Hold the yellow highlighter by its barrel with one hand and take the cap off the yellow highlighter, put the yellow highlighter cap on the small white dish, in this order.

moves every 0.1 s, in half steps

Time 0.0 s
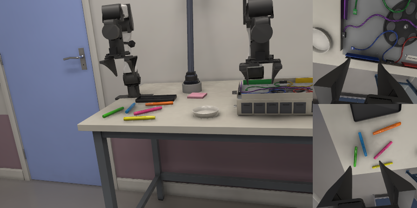C515 R463544542501600502597500475075 L586555490500600502597501475075

hold
R504502493499506498500 L490496499497496503500
R509506484495516495500 L473492499494490507500
R514510473494526492500 L459486499491482510500
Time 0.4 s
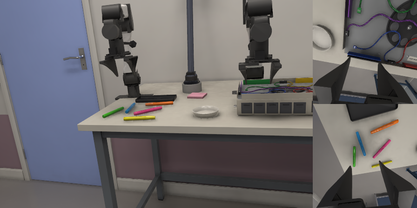C515 R464544540503600500595497468075 L583554490497600500598503480075

R515516467495534488500 L448480502490478514500
R518520465498536485500 L439476504489474518500
R520522464498536485500 L437474504488472520500
R520522464500538485500 L432472505493472519500
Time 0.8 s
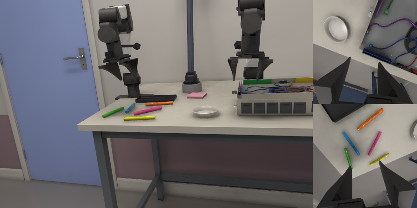C515 R468547533511599495584488447075 L571550490487599492599513497075

R520524464502538484500 L426470507497472520500
R518524463505536483500 L419468507499472518500
R520524464507536483500 L415464506499472518500
R520526466510536484500 L414462504499470518500
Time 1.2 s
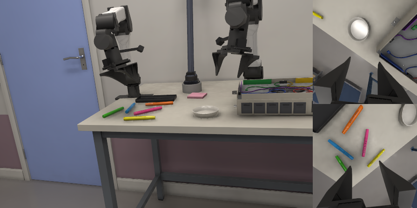C515 R472551526521598495566482427075 L556545492477597489596525516075

R519526468513536483500 L415468506501470519500
R517526469515534483500 L415472506504470518500
R517524469516534486500 L413476508506472516500
R517524469516532486500 L411476507506472516500
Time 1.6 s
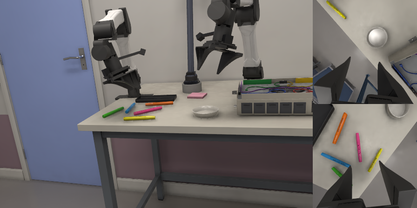C515 R475556521530595500545485412075 L540540494469594487587534536075

R517524467518532486500 L407480508508470515500
R515526469516534486500 L409484507511470513500
R513526468514536487500 L412490503511470511500
R512526470511536489500 L415492502508470508500
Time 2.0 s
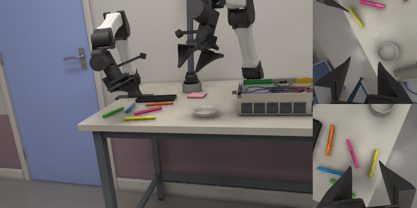C515 R478561515539592501523492403075 L522537496464592486574537556075

R514530471509536488500 L415494502506468510500
R513532475510538486500 L419496499503468511500
R511532474510538486500 L427498495503470513500
R508528477509532488500 L434500492501472513500
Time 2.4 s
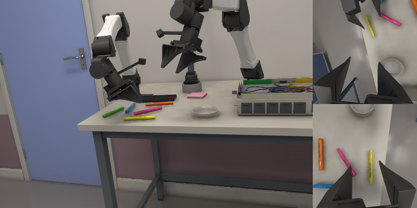C515 R480566510546589495497496400075 L507536496461590481558540571075

R509526482506528491500 L441502495499474510500
R508522488504522493500 L447504496500480508500
R505520489503516495500 L454508496500484506500
R505510491501510496500 L466508495
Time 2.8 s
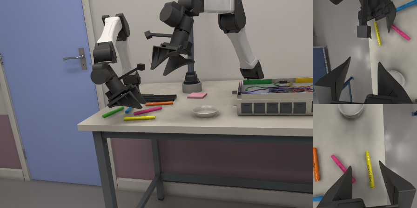C515 R482570507549587492484500401075 L498536495459588476546543578075

hold
L492502498
R504502501
hold
R500500500501500498471
R496512499 L497502497498498499500
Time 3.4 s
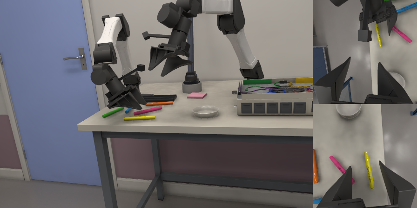C515 R481571507549587491482500402073 L497537495458588476546543578075

R495532497501498496500
R491546495500498494500
R490550497500498494500
R494542500502498494500
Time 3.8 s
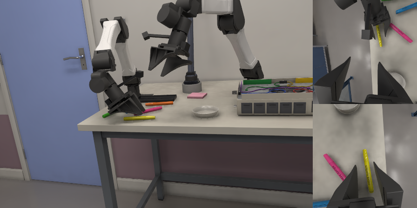C515 R480578506551585491484500401046 L497537495459588475545543578075

R496534499 L498502499
R498522499
R500512500
hold
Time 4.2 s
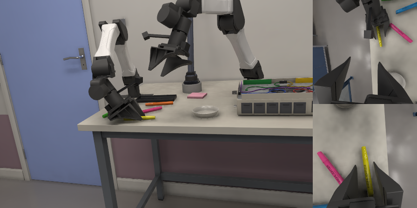C515 R480582506552585492484500401046 L497536495459588475545543578075

hold
R499506502500500500460
R499506502500500500460
R496504501501500498467
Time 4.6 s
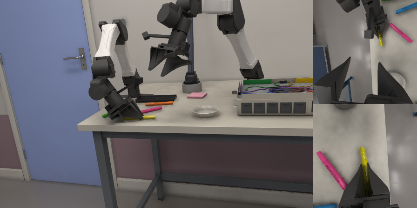C515 R480582506552585492484500401014 L497537495459588475545543578075

hold
R500498500
R499480498
R498454493501504496500
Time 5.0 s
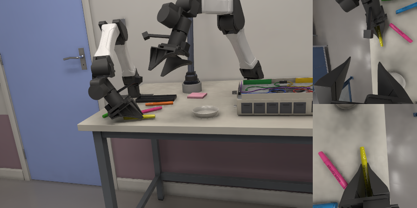C515 R480580506553585493484501401014 L497537495459588475545543578075

R506422485501510490500
R513396475501516482500
R520386464502520478500
R527392462502522476500
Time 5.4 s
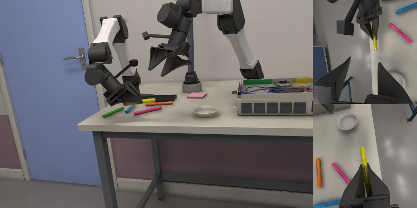C515 R483562501562578488474505404014 L497537495459588475545543578075

R522410466501520480500
R521430475503516482500
R517448482502510486500
R511458489500506492500
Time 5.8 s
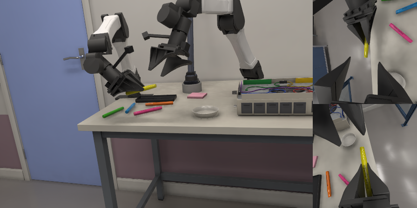C515 R486551496568571483465511407014 L497537495459588475545543578075

R505470495499504496500
R503480497
hold
hold
L491524495501496504500
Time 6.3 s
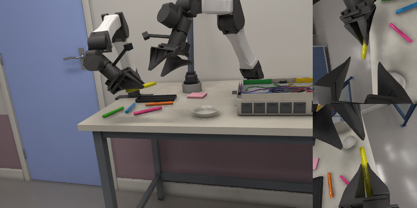C515 R486549495568571482464511407014 L497537495459588475545543578075

L484544490502492507461
L481554493504492507500
L481544493504492509500
L483532495
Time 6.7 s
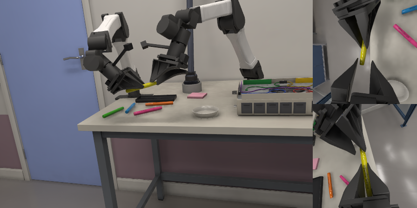C515 R486549495568571482464511407014 L494546493456586475539544581036

L486522496
L493510496
hold
hold
hold
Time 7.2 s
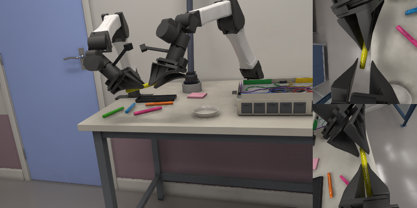C515 R486549495568571482464511407014 L492548492455585474538545581036

L498498499
L499486498502500499464
L496486501
L496494501
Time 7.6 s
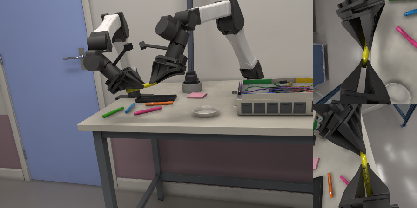C515 R486549495568571482464511407014 L493545492456586474538544582013

hold
R502492501 L500500500500500500500
R491500502501502504500 L511502491499496498500
R482510505504504507500 L526506480498492493500
R473520509507506512500 L539508469495488488500
R461528512510508515500 L552510460494482484500
R451536512513508520500 L568510448493478481500
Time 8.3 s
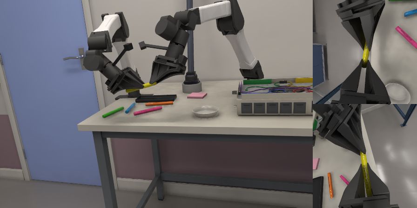C515 R485550495567572482463512408014 L493545491456586474537544582013

R441544513517510523500 L583510439490474477500
R430552514519514528500 L598512429489470472500
R419562517523516531500 L613514419488466468500
R408570525526516534500 L628512410487462465500
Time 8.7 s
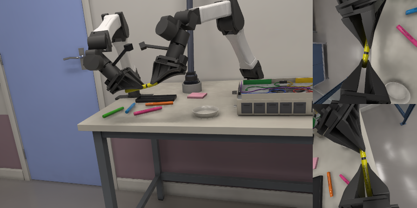C515 R482552496563576483461512409014 L497546488461587471536544583013

R403574530528518534500 L635508406485460463500
R439550525 L589500439
R485526517514502510500 L530494487495492488500
hold
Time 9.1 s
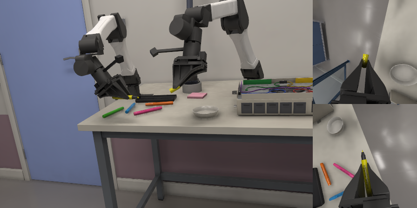C515 R471559499552584487452516414013 L512548477479590462529543586013

hold
R502506507499494502500 L510492517501510496500
R508510508497490503500 L527496530506518493500
R513516512495486503500 L537504541511528491500
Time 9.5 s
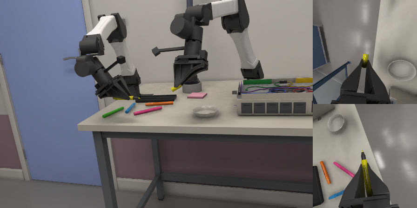C515 R472560500552584488456514411013 L515548481479592466537540584013

R515520512496484501500 L543512539513530489500
R517524513493482502500 L550520538516532486500
R517526513491482502500 L551522541516532486500
R517532513491482502500 L548522544516534488500
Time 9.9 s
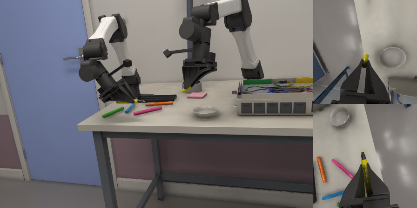C515 R475565503553584490467510406013 L524553488482596480558527577013

R516536510491482502500 L543526547518534488500
R517538507489480501500 L540530544518532488500
R515542506491482502500 L539534541516532488500
R512544508493484502500 L538544537516532488500
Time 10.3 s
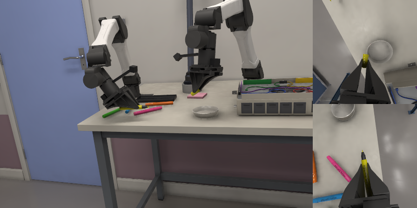C515 R478572504553585491478503402013 L532559496487599494576514563013

R511542507495486503500 L536554537518534486500
R507540504496490501500 L531564531518532486500
R505538503 L528570528516526488500
R503534503 L523572523510516492500
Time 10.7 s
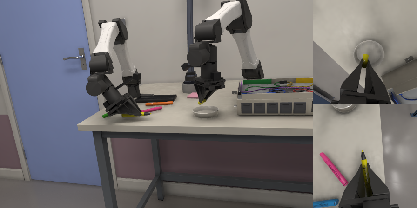C515 R479579505552585491483500401013 L538571502496600505588501548013

R503528503 L517568515
R503522503 L509556506
R503520503 L503544503
L502528501
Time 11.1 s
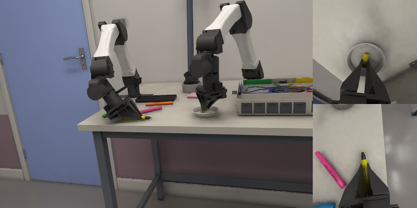C515 R479582505552585491483500401013 L539578503496600506589501546013

hold
hold
R502508501502498501513 L502526501501502498514
hold
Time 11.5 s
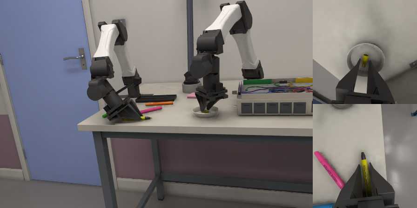C515 R479582504552585491484500401026 L539579503496600507589500546027

R503508503 L504526499
hold
R502494507 L502496499
R498466508 L503464497
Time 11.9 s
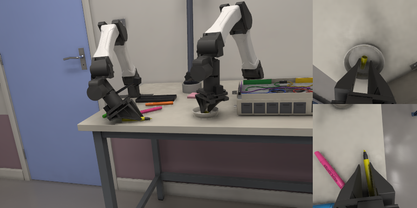C515 R479581505553585492483501401026 L540580504497600508589499546027

R490434506 L503434497493500502500
R475404501 L501406496485500508500
R462396502496500501500 L499398498482500512500
R462408504 L497406497482500512500
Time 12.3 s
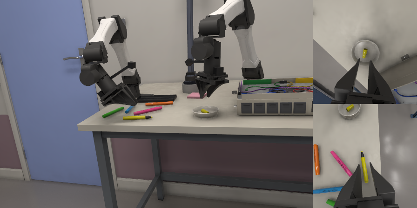C515 R474565506553585492484501401026 L539563504491600500589508546027

R474436505 L501436496488500507500
R488468505 L502468499
L502488499
R498492501
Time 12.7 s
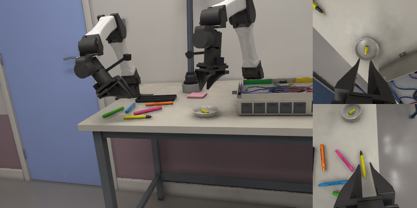C515 R472560507553585492484501401026 L539558503489599497588511546027

hold
hold
hold
hold
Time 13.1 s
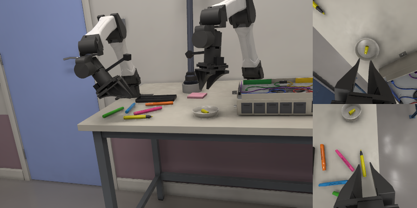C515 R472560507553585492484501401026 L539558503489599497588511546027

hold
hold
hold
hold
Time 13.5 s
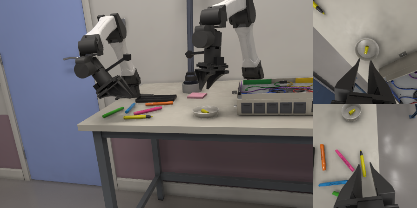C515 R472560507553585492484501401026 L539558503489599497588511546027

done
